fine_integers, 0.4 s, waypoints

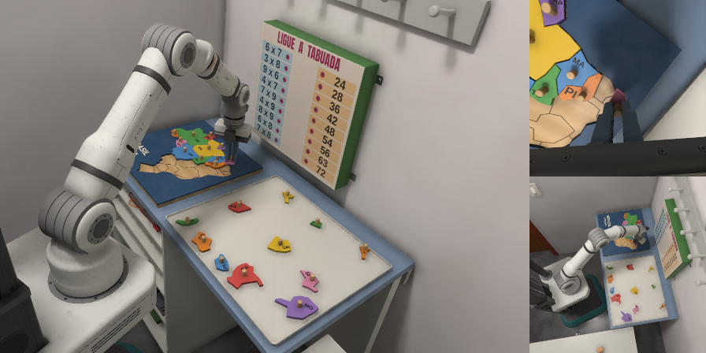R 666 72 834, 0 -1 -100, 34 -94 1, 10. Camera -298 -617 1580, 71 41 -57, 56 -82 10
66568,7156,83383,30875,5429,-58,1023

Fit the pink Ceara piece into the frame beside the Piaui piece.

66851,9219,82539,30690,6486,-29,23
